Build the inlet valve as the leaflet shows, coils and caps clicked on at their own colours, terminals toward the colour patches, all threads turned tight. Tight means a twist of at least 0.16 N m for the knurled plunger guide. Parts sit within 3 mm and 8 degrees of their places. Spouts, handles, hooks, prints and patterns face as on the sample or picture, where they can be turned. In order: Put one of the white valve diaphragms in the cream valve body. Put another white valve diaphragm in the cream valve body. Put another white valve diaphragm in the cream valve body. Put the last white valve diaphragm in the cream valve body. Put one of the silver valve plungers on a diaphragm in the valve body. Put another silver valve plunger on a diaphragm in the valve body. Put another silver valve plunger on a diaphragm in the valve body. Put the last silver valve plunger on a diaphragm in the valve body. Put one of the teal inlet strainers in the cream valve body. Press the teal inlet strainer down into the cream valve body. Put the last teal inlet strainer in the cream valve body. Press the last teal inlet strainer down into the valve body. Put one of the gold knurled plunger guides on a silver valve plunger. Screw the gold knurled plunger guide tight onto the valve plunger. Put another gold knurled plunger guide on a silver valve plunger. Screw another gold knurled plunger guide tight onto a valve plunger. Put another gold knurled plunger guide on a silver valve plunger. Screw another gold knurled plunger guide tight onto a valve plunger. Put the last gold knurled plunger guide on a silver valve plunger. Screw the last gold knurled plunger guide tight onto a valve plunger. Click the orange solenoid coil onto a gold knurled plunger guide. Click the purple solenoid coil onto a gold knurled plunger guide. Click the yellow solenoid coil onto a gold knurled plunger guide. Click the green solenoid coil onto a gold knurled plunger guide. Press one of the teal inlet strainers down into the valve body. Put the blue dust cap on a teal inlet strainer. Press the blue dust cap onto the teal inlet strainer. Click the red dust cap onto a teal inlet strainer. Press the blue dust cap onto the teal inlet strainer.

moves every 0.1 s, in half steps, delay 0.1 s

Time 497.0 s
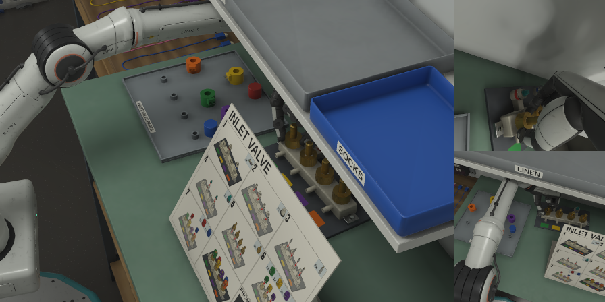C543 R536766552483591462588497453016t520539677i522590678m509564589r486560579l469559572e423704541

R502500498498530502500
R500500498498516502500
Rt506520495i503482495r499501500
hold
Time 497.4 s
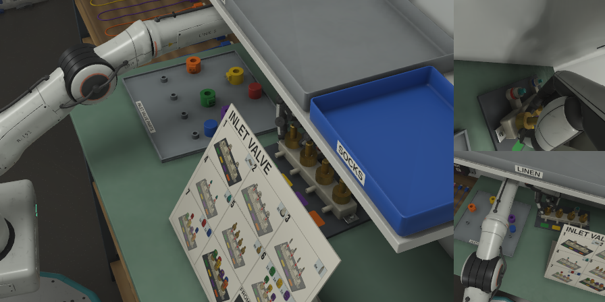C543 R536766552477591464580497441016t519539677i522590678m509564589r486560579l469559572e429714544

hold
Rt503512497i501489497
Rt500502500i500498500
R498498500500486500500t500499500i500501500r501500500
R496498500500472500500t500499500i500501500
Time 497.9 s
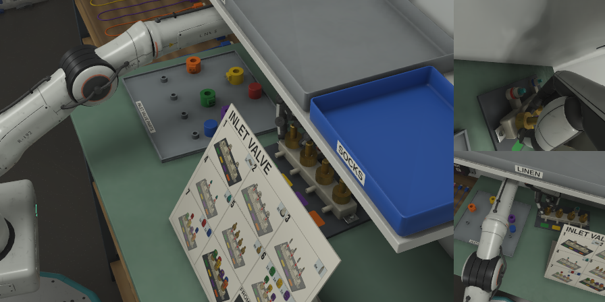C543 R536766552477590464581497441017t520539677i521591678m509564589r485561580l469559572e429715544

R494498498502462500500t500499500i500502500
R494498498502452500500t500498500i500502500r499500500
R492496498502448500500t500495500i500506500m500498504r499499502l500498503
R492496500504442498500t501496499m500499506r500495505l500498505
